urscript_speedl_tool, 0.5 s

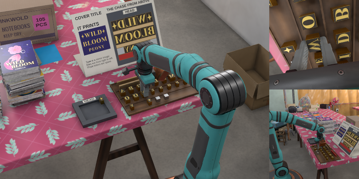R 35 1341 1493, 0 100 1, -41 -1 91, 25. Camera 1378, 0 66 75, 100 1 0

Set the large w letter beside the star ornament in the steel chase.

speedl(in_tool([0.074, 0.015, -0.050, 0.00, 0.00, 0.00]), a=5)
rq_move(209)
